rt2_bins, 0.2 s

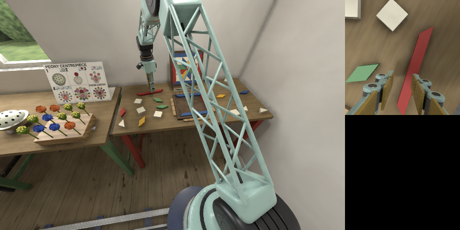R 905 266 72, -2 0 -100, 95 33 -2, 40. Base. Camera 58 200 652, 66 -9 -75, -13 -99 0

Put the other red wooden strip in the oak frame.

0 138 139 120 126 126 104 197 128 128 128
